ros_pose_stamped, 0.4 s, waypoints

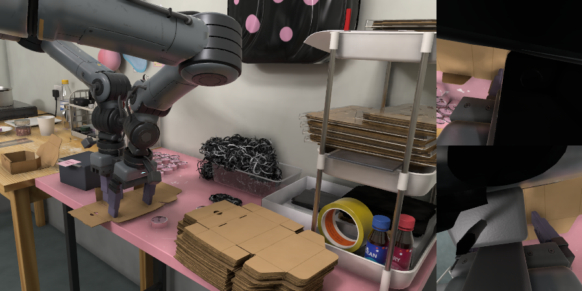R 423 -44 16, 0 24 -97, 100 0 0, 93. L 425 37 16, -1 0 -100, -100 1 1, 24. Base. Camera -92 -762 415, 74 62 -27, 65 -76 3
right_pose: {position: {x: 0.4229, y: -0.0441, z: 0.0161}, orientation: {x: -0.703, y: -0.701, z: -0.086, w: 0.086}}
right_gripper: {position: 0.0933}
left_pose: {position: {x: 0.4252, y: 0.0372, z: 0.0157}, orientation: {x: 0.703, y: -0.711, z: -0.002, w: 0.002}}
left_gripper: {position: 0.0238}
base: {forward: 0.0000, left: 0.0000, turn_left: 0.000}

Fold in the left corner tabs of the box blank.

right_pose: {position: {x: 0.4225, y: -0.0445, z: 0.0091}, orientation: {x: -0.704, y: -0.699, z: -0.088, w: 0.086}}
right_gripper: {position: 0.0940}
left_pose: {position: {x: 0.4252, y: 0.0408, z: 0.0157}, orientation: {x: 0.704, y: -0.710, z: -0.001, w: 0.001}}
base: {forward: 0.0000, left: -0.0004, turn_left: 0.000}
